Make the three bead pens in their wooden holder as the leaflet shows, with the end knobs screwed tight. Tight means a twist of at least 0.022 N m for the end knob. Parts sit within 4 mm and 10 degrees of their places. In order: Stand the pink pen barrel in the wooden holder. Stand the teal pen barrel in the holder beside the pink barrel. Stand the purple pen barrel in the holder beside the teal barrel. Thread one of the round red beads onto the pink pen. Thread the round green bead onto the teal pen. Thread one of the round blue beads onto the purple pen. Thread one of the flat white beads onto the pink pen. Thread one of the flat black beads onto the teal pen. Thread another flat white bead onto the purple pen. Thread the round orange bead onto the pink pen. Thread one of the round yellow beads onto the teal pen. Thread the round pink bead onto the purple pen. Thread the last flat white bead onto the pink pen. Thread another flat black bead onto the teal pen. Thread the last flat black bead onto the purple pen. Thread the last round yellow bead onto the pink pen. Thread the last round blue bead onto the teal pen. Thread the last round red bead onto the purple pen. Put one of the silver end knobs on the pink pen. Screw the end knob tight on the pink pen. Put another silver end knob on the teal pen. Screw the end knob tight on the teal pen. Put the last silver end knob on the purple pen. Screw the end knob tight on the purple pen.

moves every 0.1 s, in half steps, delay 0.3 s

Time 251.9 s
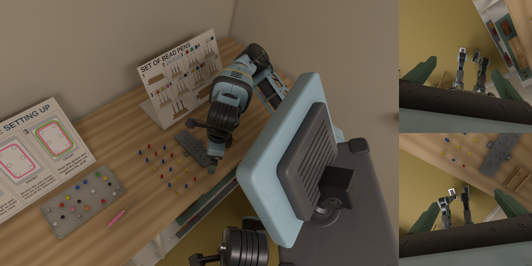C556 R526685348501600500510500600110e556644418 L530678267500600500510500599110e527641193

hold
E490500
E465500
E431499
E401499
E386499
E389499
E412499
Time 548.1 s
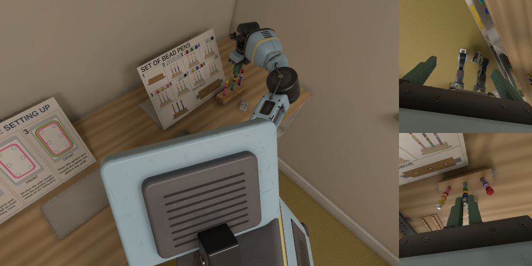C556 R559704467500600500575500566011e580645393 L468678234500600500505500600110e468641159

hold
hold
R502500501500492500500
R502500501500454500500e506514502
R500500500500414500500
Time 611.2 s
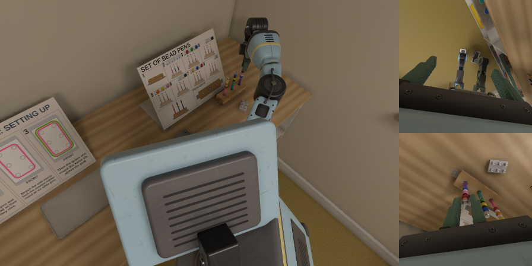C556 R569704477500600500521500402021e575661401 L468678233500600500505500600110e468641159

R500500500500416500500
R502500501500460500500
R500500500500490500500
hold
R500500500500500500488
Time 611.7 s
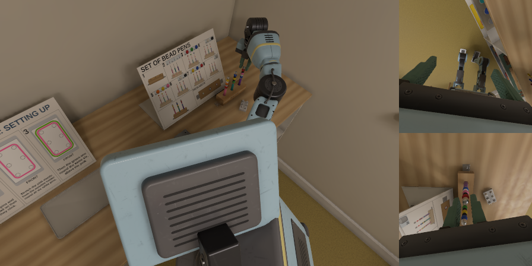C556 R569704477500600500588500452021e575661401 L468678234500600500505500600110e468641159

R500500500
hold
hold
R500500500500526500500
R500500500500570500500
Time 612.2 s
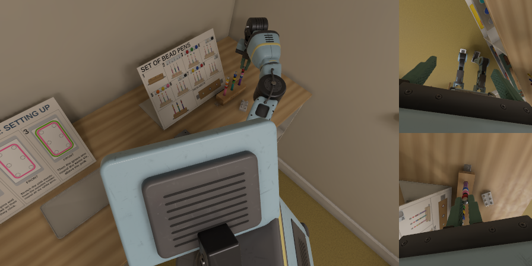C556 R569704477500600500590500456012e575661401 L468678233500600500505500600110e468641159

R500500500500598500500e502502501
R500500500500606500500
R500500500500608500500
R500500500498610499500e498500499
R500500500498610499500
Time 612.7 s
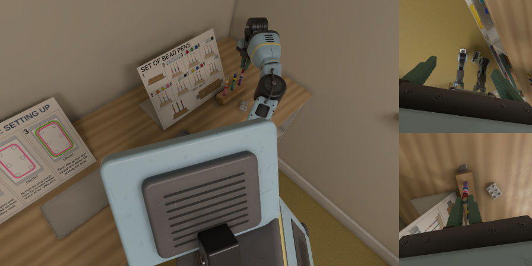C556 R569704477500600500562500422012e575661401 L468678233500600500505500600110e468641159

R500500500500608500500
R500500500500608500500
R500500500500610500500e502506501
R500500500500610500500
R500500500499608502500
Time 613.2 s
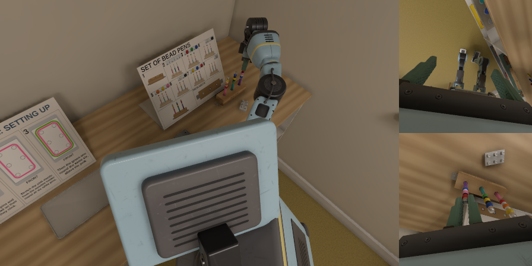C556 R569704477500600500465500406012e575661401 L468678234500600500505500600110e468641159

R500500500498608499500
R500500500498608499500
R500500500500608500500
R500500500500610500500e503502499
R500500500498610499500
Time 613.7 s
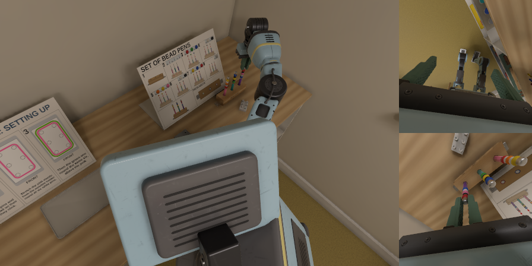C556 R569704477500600500400500492012e575660401 L468678233500600500505500600110e468641159

R500500500499608502500
R500500500500608500500
R500500500498608499500
R498500499498608499500e497502501
R500500500500610500500
